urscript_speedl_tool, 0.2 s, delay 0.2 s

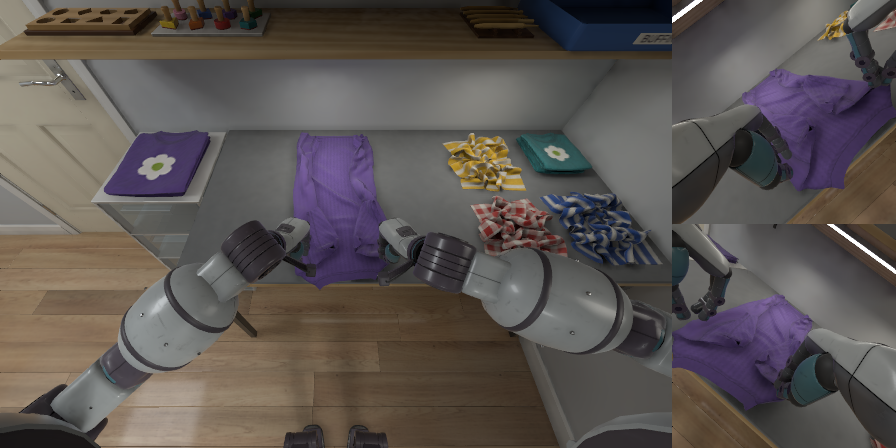R 132 606 337, -2 100 9, -20 -10 98, 0, tips 21 52 153, 31 61 154, 5 64 155. L -95 617 342, 1 100 2, -20 2 -98, 8, tips 21 -44 153, 30 -74 156, 6 -71 155. Base. Head 0 54. Camera 1488, 0 81 58, 100 0 0

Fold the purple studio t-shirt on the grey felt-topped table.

speedl(in_tool([0.000, 0.000, 0.000, 0.00, 0.00, 0.00]), a=5) # right
rq_move(255) # right
set_thumb([0.000, 0.000, 0.000]) # right
set_index([0.000, 0.000, 0.000]) # right
set_middle([0.000, 0.000, 0.000]) # right
speedl(in_tool([0.002, 0.001, -0.001, 0.00, 0.00, 0.00]), a=5) # left
rq_move(168) # left
set_thumb([0.000, 0.000, 0.000]) # left
set_index([0.000, 0.000, 0.000]) # left
set_middle([0.000, -0.007, -0.004]) # left
set_base([0.000, 0.000, 0.00])
set_head([0.00, 0.00])
